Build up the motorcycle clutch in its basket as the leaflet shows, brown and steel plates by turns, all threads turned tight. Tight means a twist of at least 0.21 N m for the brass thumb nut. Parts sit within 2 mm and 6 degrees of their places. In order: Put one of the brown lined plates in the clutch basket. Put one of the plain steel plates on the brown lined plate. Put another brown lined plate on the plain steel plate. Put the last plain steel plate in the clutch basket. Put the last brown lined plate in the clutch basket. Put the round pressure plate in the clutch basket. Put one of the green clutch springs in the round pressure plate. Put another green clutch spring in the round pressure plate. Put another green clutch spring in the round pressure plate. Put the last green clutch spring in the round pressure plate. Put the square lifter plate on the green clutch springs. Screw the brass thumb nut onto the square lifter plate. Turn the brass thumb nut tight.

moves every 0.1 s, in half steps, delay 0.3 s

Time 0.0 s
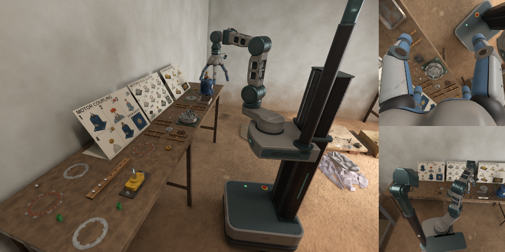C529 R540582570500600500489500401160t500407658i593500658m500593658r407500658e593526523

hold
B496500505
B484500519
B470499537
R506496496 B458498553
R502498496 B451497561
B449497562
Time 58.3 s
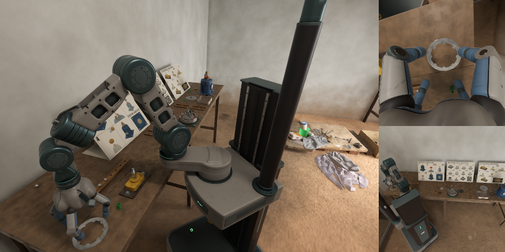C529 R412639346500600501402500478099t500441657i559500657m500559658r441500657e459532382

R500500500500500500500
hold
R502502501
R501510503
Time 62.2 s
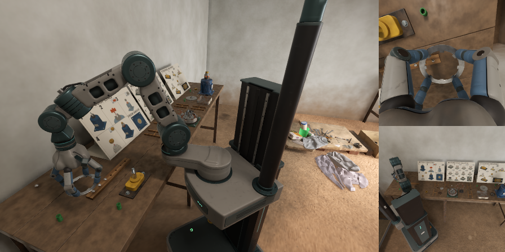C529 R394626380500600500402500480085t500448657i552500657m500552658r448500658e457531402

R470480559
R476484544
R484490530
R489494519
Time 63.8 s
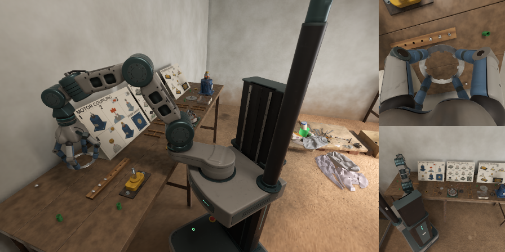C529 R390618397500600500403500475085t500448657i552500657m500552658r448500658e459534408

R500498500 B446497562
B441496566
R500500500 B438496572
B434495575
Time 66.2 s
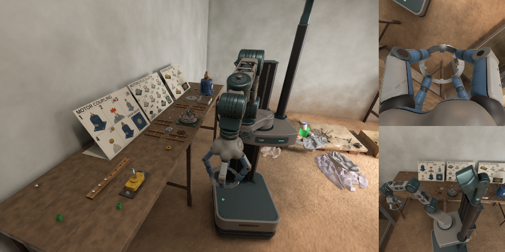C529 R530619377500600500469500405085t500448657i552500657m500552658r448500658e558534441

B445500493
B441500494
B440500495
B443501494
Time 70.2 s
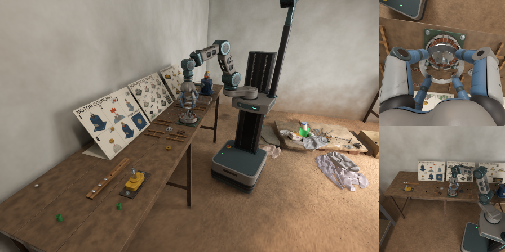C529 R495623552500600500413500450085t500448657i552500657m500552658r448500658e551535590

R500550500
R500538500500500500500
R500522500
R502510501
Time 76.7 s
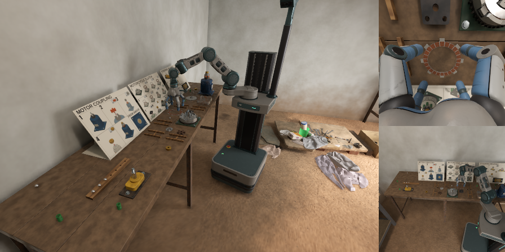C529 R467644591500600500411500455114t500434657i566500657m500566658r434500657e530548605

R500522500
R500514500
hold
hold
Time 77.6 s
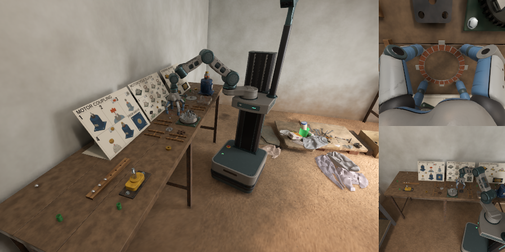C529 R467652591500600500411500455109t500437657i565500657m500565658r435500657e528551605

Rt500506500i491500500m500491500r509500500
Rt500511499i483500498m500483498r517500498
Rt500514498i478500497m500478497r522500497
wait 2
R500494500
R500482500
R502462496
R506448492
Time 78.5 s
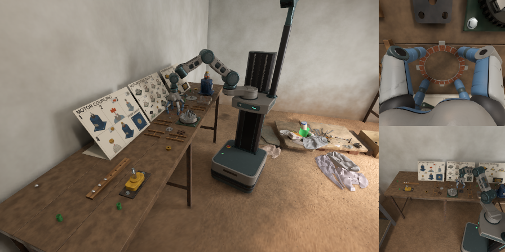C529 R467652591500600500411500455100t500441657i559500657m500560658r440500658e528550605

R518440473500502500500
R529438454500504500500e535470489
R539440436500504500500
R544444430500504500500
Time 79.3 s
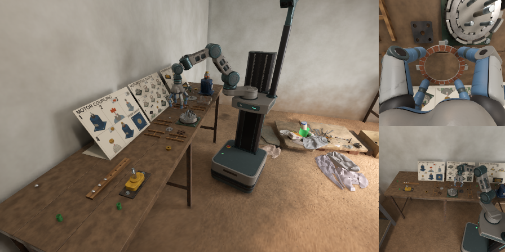C529 R478630574499600500409499459100t500441657i559500657m500560658r440500658e542539599

R550488432498496499500
R542492444500494500500
R532502457500494500500
R523510468
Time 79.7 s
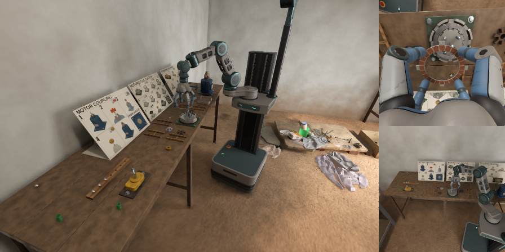C529 R490625558500600500409500459100t500441657i559500657m500560658r440500658e549536592

R513530486499498497500
R503546497
R497552501
R500548500
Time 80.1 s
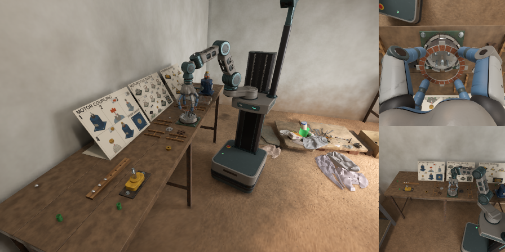C529 R495627551500600500410500456100t500441657i559500657m500560658r440500658e551536589

R500536500
R500522500
hold
R500502500
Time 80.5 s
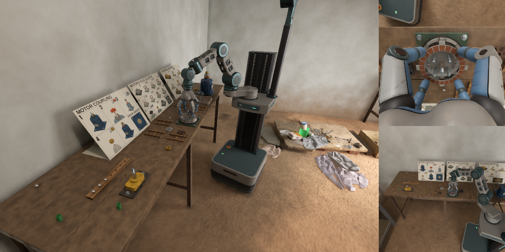C529 R495637551501600500410500456100t500441657i559500657m500560658r440500658e547538587

hold
hold
R500500500
R502504501
R502506501
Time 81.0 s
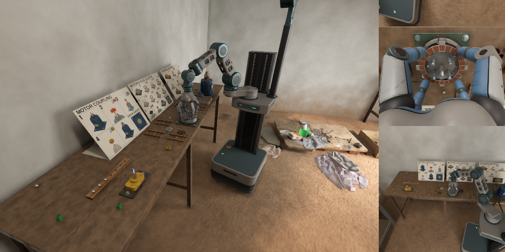C529 R495638551500600500410500456100t500441657i559500657m500560658r440500658e547538587

R502506501
R500506500501500503500
R500508500
R501508498500500500500
R500510500
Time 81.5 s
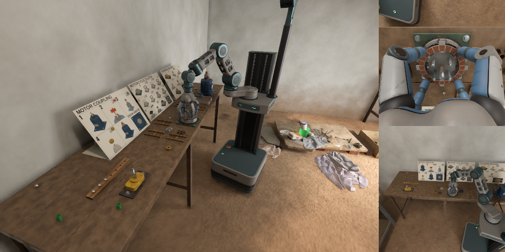C529 R495640551500600500410500456100t500441657i559500657m500560658r440500658e547539586

R500508500
R500508500
R502508501
R500510500
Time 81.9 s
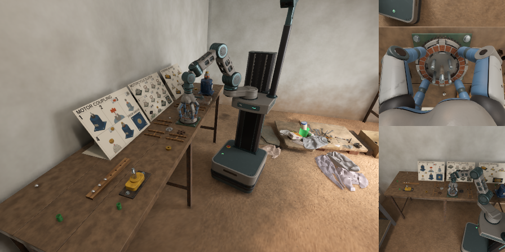C529 R495642551500600500410500456100t500441657i559500657m500560658r440500658e546539586

hold
R500506500
hold
hold
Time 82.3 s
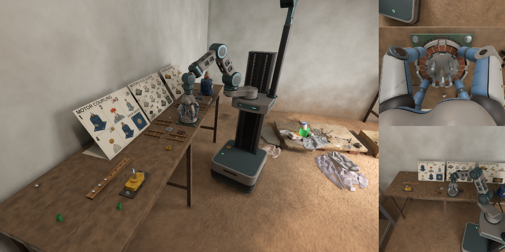C529 R495643551500600500410500456100t500441657i559500657m500560658r440500657e546540585

R500500500
hold
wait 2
Ri480500498m500480498r520500498
Rt500507500i488500499m500487499r513500499
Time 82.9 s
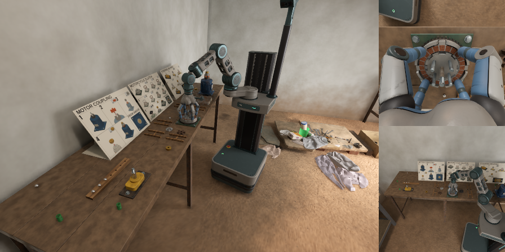C529 R495643551500600500410500456100t500441657i559500657m500560658r440500658e546539586

Rt500499500i499500500m500498500r502500500
Rt500495500i504500500m500503500r496500500
Ri505500500m500504500
Rt500495500i506500500r495500500
Rt500498500m500504500r496500500
Ri503500500
R500498500t500497500i505500500m500505500r495500500
R500492500i503500500m500505500r495500500
R500478500i501500500m500503500r497500500
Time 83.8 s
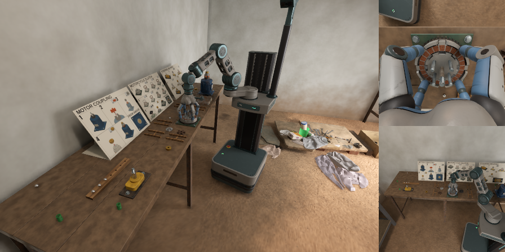C529 R495643551500600500410500456109t500436657i565500657m500564658r436500658e546539586

R500458500m500500499r501500500
R500450504t500510500i490500500m500491500r510500500
R501458512t500513500i488500500m500488500r512500500
R501470527t500512500i488500500m500487500r512500500
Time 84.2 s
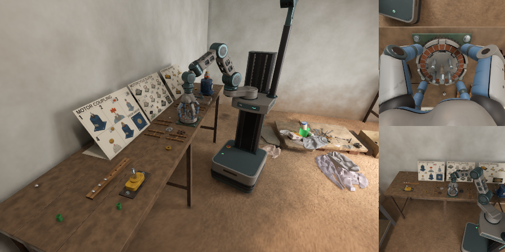C529 R495638551500600500410500456116t500433657i567500657m500568657r432500658e548538587

R502478549t500512500i488500500m500488500r512500500
R506484575t500512500i488500500m500488500r512500500
R507486593500498500500t500512500i488500500m500488500r512500500
R508490602t500512500i488500500m500488500r512500500
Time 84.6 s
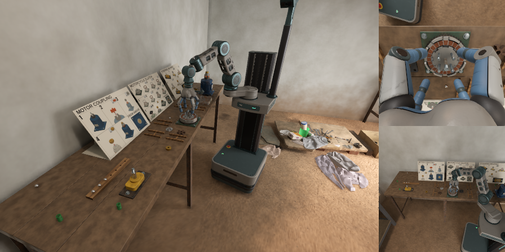C529 R496631557500600500410500456087t500448657i554500658m500554657r446500658e551535592

R508492606t500512500i488500500m500488500r513500500
R509496609t500511500i488500500m500488500r513500500
R508500611t500505500i493500500m500489500r507500500
R507504608t500503500i495500500m500495500r506500500
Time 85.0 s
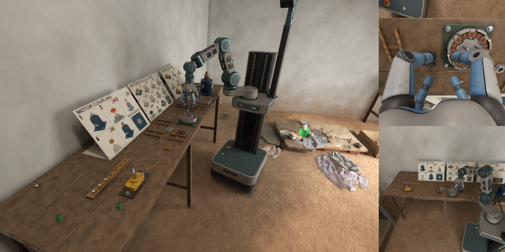C529 R497629578499600499411499455058t500464657i540500658m500540658r460500658e556531605

R505506607i498500499m500498499r503500499
R505508607t500506498i492500497m500494497r508500497
R504512609t500502499i497500499m500497499r503500499
R503512608t500505498i492500497m500491497r509500497
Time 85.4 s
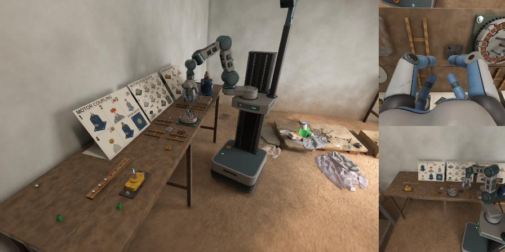C529 R498629601499600499411499455042t500470657i532500657m500531657r469500658e560529616

R505512607t500507497i487500495m500487495r513500495e501502553
R505512607t500497502i502500502m500503502r497500502e500502555
R505512607e499504552
R503512606m500509504
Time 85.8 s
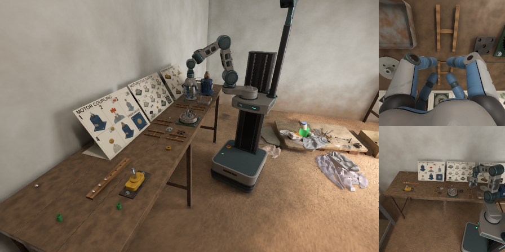C529 R499632624500600500411500455027t500476655i523500654m500523654r478500654e561529627

R503512606t500498500
R504512605r498500500
R505510598502502501500
R505510583
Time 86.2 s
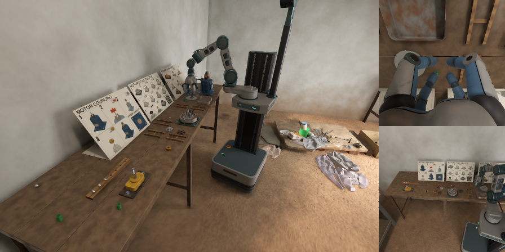C529 R500634647500600499411500455039t500471658i528500657m500529657r471500658e560530638

R503510567
R500510550
R500510530
R502508516
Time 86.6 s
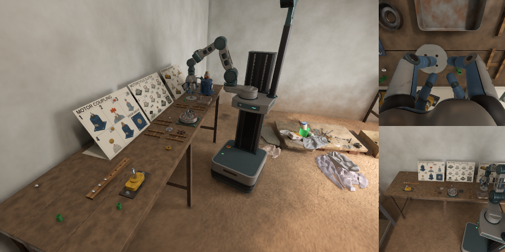C529 R501637665500600500410500456040t500471657i529500658m500529657r470500657e558532647

hold
R499500502
hold
hold
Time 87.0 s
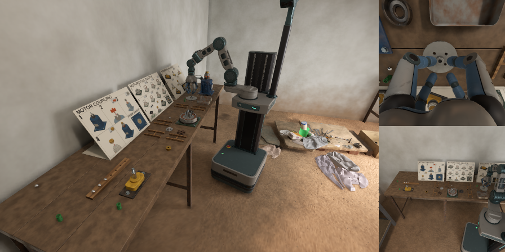C529 R501638670499600500410500456040t500471657i529500658m500529657r470500657e557533649

R500504500500512500500
R502508501500524500500
R501510503500532500500
R501510503500536500500
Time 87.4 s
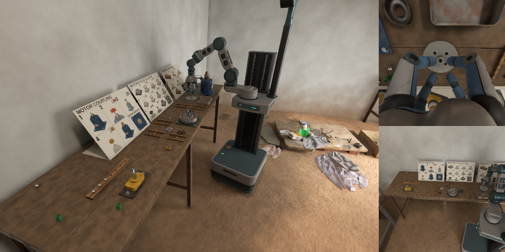C529 R501638670499600500409500459040t500471657i529500658m500529657r470500657e557533649

R498512504500538500500
R499514502500540500500
R499514502500540500500
R501512503500538500500
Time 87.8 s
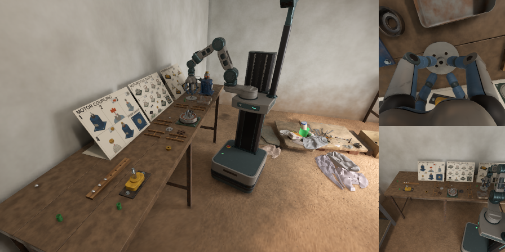C529 R501641670500600500401500483040t500471657i529500658m500529657r470500657e555533649

R499512502500538500500
R500514500500538500500
R500514500500538500500
R502516501500536500500
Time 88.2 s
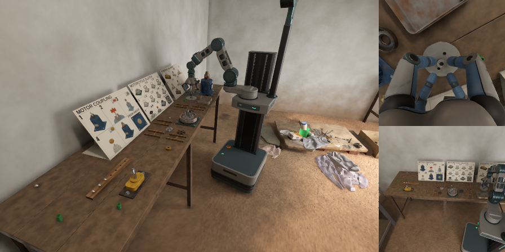C529 R501644671500600500401500512040t500471657i529500658m500529657r470500657e553534649

R500522500500524500500
R500524500500510500500
R500520500
R500514500
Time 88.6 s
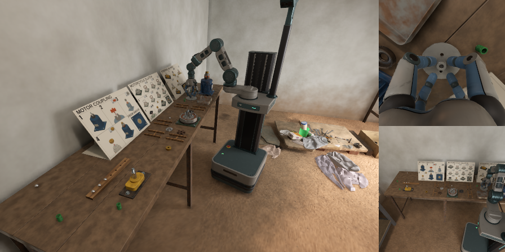C529 R501648671500600500407500536040t500471657i529500658m500529657r470500657e551536649

hold
hold
Ri501500500
Rt500511500i501500500m500488500r512500500
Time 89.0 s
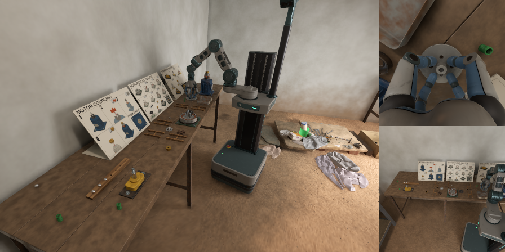C529 R501651671500600500407500537040t500471657i529500657m500529657r470500657e549537649

Ri500500501
Rt500512500i500500501m500488500r512500500
Rt500501499i494500498m500498498r502500498
Rt500505496i486500494m500491494r509500494
Rt500510493i479500490m500484489r516500489
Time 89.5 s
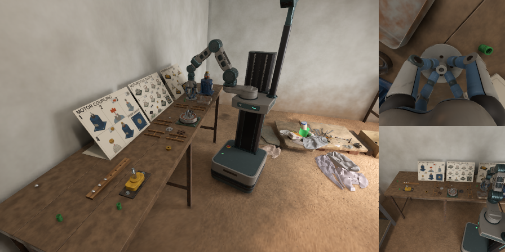C529 R501650671500600500407500537022t500479658i529500658m500520658r480500658e549537649

Rt500509495i486500493m500486492r514500492
Rt500506497i493500497m500490495r509500495
Rm500491495
hold
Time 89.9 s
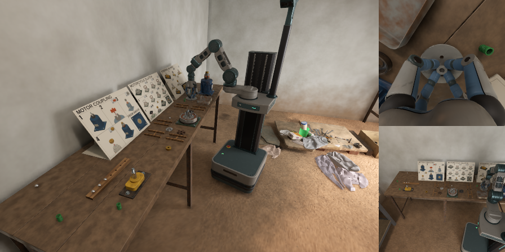C529 R501651671500600500407500537020t500480656i521500655m500519656r481500656e549537649

hold
R500488500
R501476498
R501458494
R500444485
R499444462t500508497i490500496m500489495r511500495
R498454436t500509496i488500495m500487494r513500494e527482464
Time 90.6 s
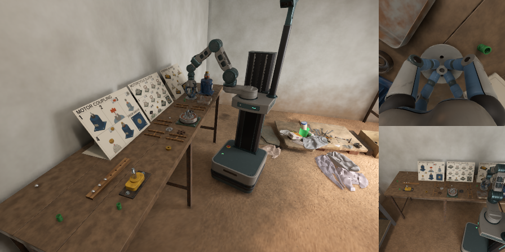C529 R501648671500600500407500537020t500480656i521500655m500519655r481500655e552535648

R496466411t500510495i486500493m500485492r515500492
R496474395
R494482386500498500500
R494484386
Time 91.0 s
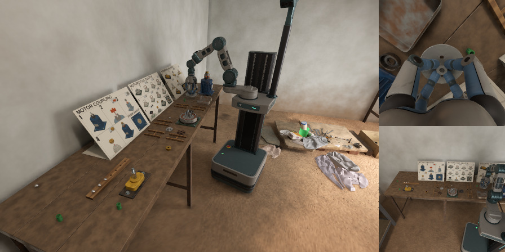C529 R500637661500600500407500537020t500480656i520500655m500519656r481500656e558531640

R495484388498498499500
R495484388
R495486388
R493484388500498500500
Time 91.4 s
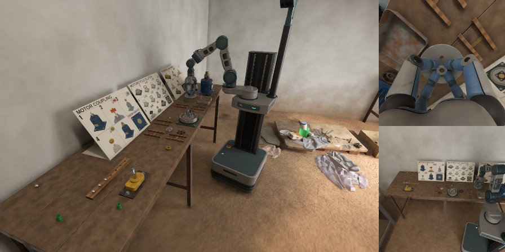C529 R499633637500600501407499536020t500480656i520500655m500519655r481500655e560529628

R493484388
R495486387
R495486387
R493486388
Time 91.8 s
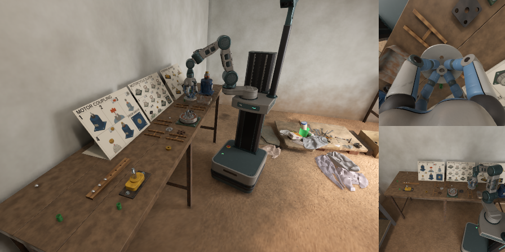C529 R498630613500600500406500535020t500480656i520500655m500519655r481500655e560529617

R493486388500498500500i486499492m499486493r514499493e487506455
R495486388
R494484390497498501500
R495486388
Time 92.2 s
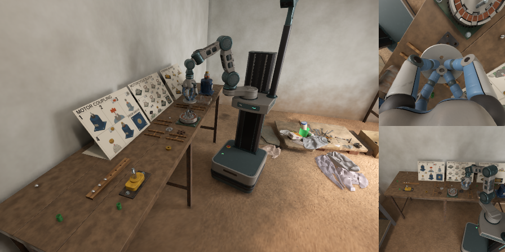C529 R497627589500600501406500535020t500480656i520500655m500519655r481500655e558529605

R494488399500498500500i486499493m499486493r514499493
R495490412500498500500i486499493m499486493r514499493
R496494430i486499492m499486493r514499493
R497500448i486499492m498486493r514499493
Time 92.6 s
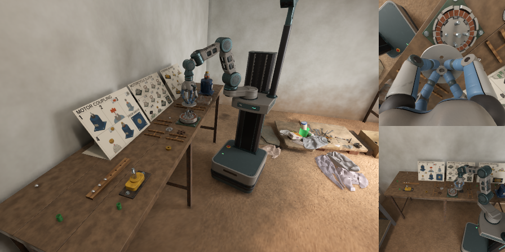C529 R496624565500600500406500533020t500480656i520500654m500519655r481500656e555532594

R498508471i486499492m498486493r514499493
R499512488i486499492m498486493r514499493
Ri486499492m498486493r514499493
R502502501i486499492m498486493r514499493
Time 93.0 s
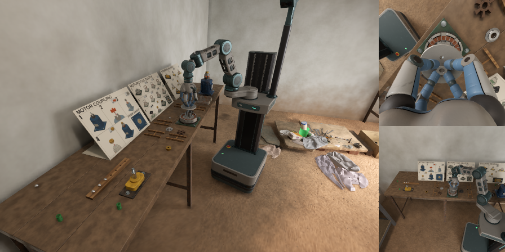C529 R495624552500600500406500533020t500480656i520500654m500519655r481500656e553534587

Ri486499492m498486493r514499493
Ri486499492m498486493r514499493
Ri486499492m498486493r514499493
R499502502i486499492m498486493r514499493
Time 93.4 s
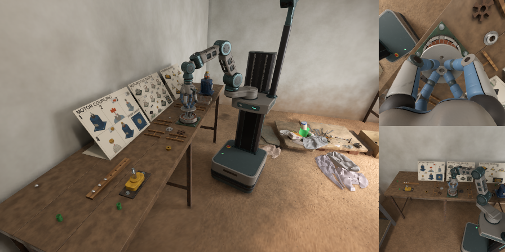C529 R495625551500600500406500533020t500480656i520500654m500519655r481500656e553535586

R499504502i486499492m498486493r514499493
R500506500i485499492m498486493r514499493
R500506500500502500500i485499492m498486493r514499493
R500508500i485499492m498486493r514499493
R500508500i485499492m498486493r514499493
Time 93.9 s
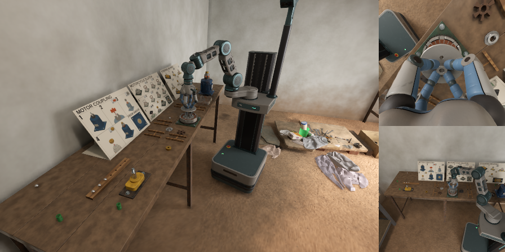C529 R495626551500600500406500533020t500480656i520500654m500519655r481500656e552535586

R500510500i485499492m497486493r514499493
R500510500i485499492m497486493r514499493
R500510500i485499492m497486493r514499493
R500510500i485499492m497486493r514499493
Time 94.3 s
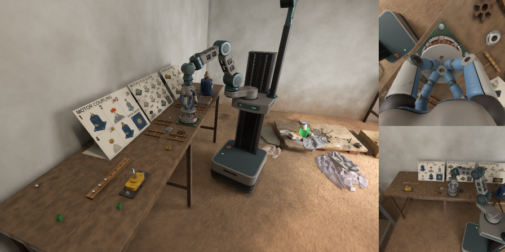C529 R495628551500600500406500534020t500480656i520500654m500519655r481500656e552535586

R500510500i485499492m497486493r514499493
R500510500i485499492m497486493r514499493
R500510500i485499492m497486493r514499493
R502510501i485499492m497487493r514498493
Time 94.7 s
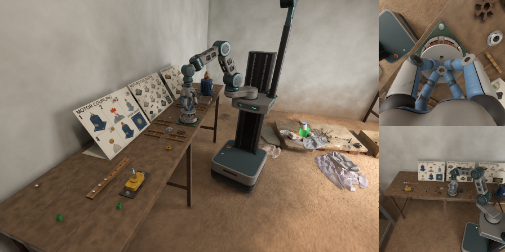C529 R495631551500600500406500534020t500480656i520500654m500519655r481500656e551536585

R502510501i485499492m497487493r514498493
R500510500i485499492m497487493r514498492
R500510500i485499492m497487493r514498492
R500510500i485499492m497487494r514498493
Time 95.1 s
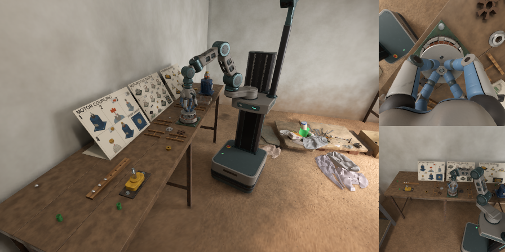C529 R495633551500600500406500534020t500480656i520500654m500519655r481500656e550536585

R500510500i485498492m497487494r514498493
R500510500i485498492m497487494r514498493
R500512500i485498492m497487493r514498492
R500512500i485498492m497487493r514498492
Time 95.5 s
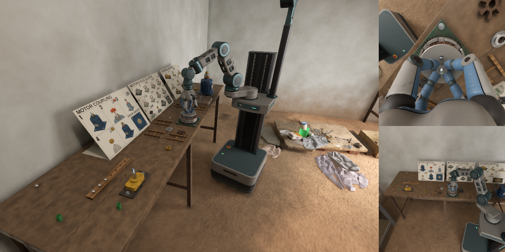C529 R495635551500600500406500534020t500480656i520500654m500519655r481500655e549537584

R500510500i485498492m497487494r514498493
R500508500t499510495i485498492m497487494r514498493
R500510500t499510495i485498492m497487494r514498493
R500510500t499510495i485498492m497487494r515498493
